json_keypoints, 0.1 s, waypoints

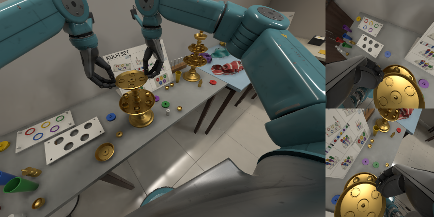R 543 -133 281, 1 62 -78, -2 -78 -62, 0, tips 17 54 119, 24 65 125, 6 64 124. L 546 -14 281, 0 -62 -79, 0 -79 62, 0, tips 17 -56 118, 24 -64 125, 7 -65 124. Base. Head -24 50. Camera 142 -32 530, 59 -27 -76, -41 -91 0
{"right": {"points": [542.4, -207.2, 374.7, 543.5, -124.8, 287.0, 543.1, -140.4, 274.5], "thumb": [16.6, 54.4, 118.5], "index": [24.0, 65.4, 125.4], "middle": [6.3, 64.5, 124.5]}, "left": {"points": [546.0, 60.8, 375.0, 545.8, -21.4, 287.0, 545.8, -5.7, 274.6], "thumb": [16.7, -56.3, 117.5], "index": [23.6, -64.3, 125.1], "middle": [6.7, -65.1, 124.2]}, "base": [0.0, 0.0, 0.000], "head": [-0.426, 0.866]}

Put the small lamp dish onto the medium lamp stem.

{"right": {"points": [541.6, -200.5, 375.7, 541.1, -117.1, 289.0, 540.9, -132.6, 276.3], "thumb": [16.6, 56.2, 117.7], "index": [22.7, 55.1, 122.5], "middle": [5.7, 55.1, 121.3]}, "left": {"points": [543.5, 52.4, 375.1, 542.9, -31.4, 288.6, 542.9, -15.9, 275.9], "thumb": [17.6, -56.9, 117.2], "index": [22.8, -54.9, 122.8], "middle": [6.2, -57.7, 122.3]}, "base": [0.2, 0.0, 0.000], "head": [-0.423, 0.866]}
